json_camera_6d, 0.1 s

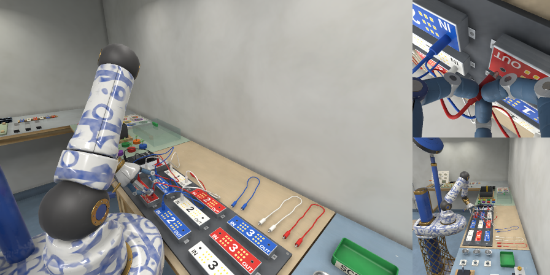R -202 203 750, 70 65 31, -31 -12 94, 7, tips 0 -12 133, 8 4 129, -10 9 134. Base. Camera 538, 1 -93 -37
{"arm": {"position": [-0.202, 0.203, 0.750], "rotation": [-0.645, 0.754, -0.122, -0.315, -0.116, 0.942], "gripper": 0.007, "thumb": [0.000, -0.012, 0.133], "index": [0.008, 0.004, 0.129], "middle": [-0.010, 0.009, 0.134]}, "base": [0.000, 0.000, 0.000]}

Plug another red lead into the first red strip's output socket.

{"arm": {"position": [-0.203, 0.207, 0.753], "rotation": [-0.669, 0.738, -0.090, -0.259, -0.119, 0.958], "gripper": 0.000, "thumb": [0.000, -0.007, 0.130], "index": [0.009, 0.005, 0.129], "middle": [-0.006, 0.003, 0.130]}, "base": [0.000, 0.000, 0.000]}
